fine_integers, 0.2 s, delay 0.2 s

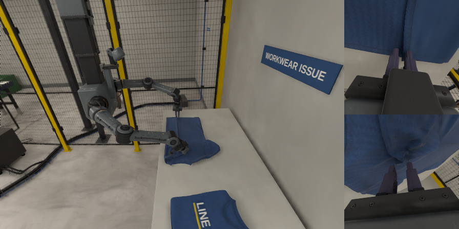R 651 -344 858, 34 61 -72, -52 76 39, 24. L 650 207 831, -2 0 -100, -99 11 2, 16. Base. Camera 502 -1300 1713, 5 87 -49, 100 -9 -5
65101,-34368,85811,-5738,24520,7496,2368,65043,20692,83057,20828,-23351,-278,1567,0,0,0

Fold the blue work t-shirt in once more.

65993,-34514,87289,-9005,23269,5317,2635,65955,20508,84157,20106,-24621,240,2569,21,-3,-6
